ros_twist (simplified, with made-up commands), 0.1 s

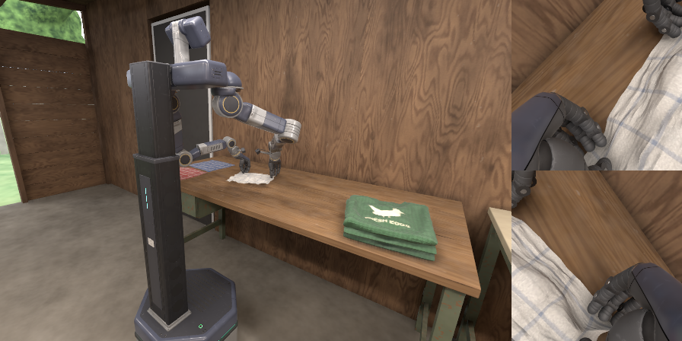R 601 -94 815, 1 1 -100, 85 53 2, 26, tips 15 27 124, 21 68 126, 4 68 125, -13 69 121, -28 71 109. L 551 90 814, 2 0 -100, -99 14 -2, 14, tips 16 -36 122, 21 -63 124, 4 -67 124, -13 -63 122, -28 -65 109. Base. Camera -634 -905 1243, 77 58 -26, 61 -79 2

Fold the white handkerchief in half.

right_twist: {linear: {x: -0.009, y: -0.006, z: 0.001}, angular: {x: 0.00, y: 0.00, z: 0.00}}
right_gripper: {position: 0.015}
right_thumb: {thumb_x: 0.010, thumb_y: 0.087, thumb_z: -0.009}
right_index: {index_x: 0.000, index_y: -0.040, index_z: 0.000}
right_middle: {middle_x: 0.000, middle_y: -0.014, middle_z: 0.007}
right_ring: {ring_x: 0.000, ring_y: 0.000, ring_z: 0.000}
right_little: {little_x: 0.000, little_y: 0.000, little_z: 0.000}
left_twist: {linear: {x: -0.011, y: -0.007, z: 0.002}, angular: {x: 0.00, y: 0.00, z: 0.00}}
left_gripper: {position: 0.010}
left_thumb: {thumb_x: 0.000, thumb_y: 0.000, thumb_z: 0.000}
left_index: {index_x: 0.000, index_y: 0.000, index_z: 0.000}
left_middle: {middle_x: 0.000, middle_y: 0.000, middle_z: 0.000}
left_ring: {ring_x: 0.000, ring_y: 0.000, ring_z: 0.000}
left_little: {little_x: -0.001, little_y: 0.020, little_z: 0.000}
cmd_vel: {linear: {x: 0.000, y: 0.000}, angular: {z: 0.00}}
